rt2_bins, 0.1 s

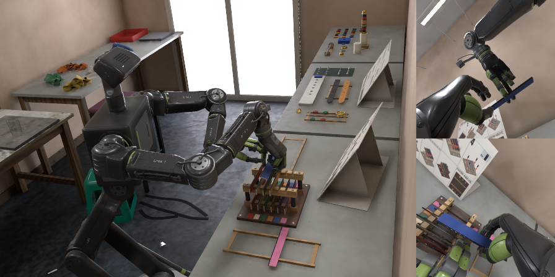R 554 -43 235, -33 9 -94, 91 -25 -34, 25, tips 15 27 125, 24 66 126, 6 67 125, -10 42 60, -22 40 55. L 526 14 244, 91 -25 -34, -33 9 -94, 20, tips 15 -30 124, 24 -64 125, 7 -65 125, -10 -40 66, -22 -39 59. Base. Camera 600 -1389 1051, -17 88 -45, 98 12 -13

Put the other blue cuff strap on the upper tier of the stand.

0 128 128 128 128 128 128 229 128 128 128 128 128 128 128 128 128 128 128 128 128 128 128 130 125 126 124 129 133 203 128 128 128 128 128 128 128 128 128 128 128 128 128 128 128 128 128 128
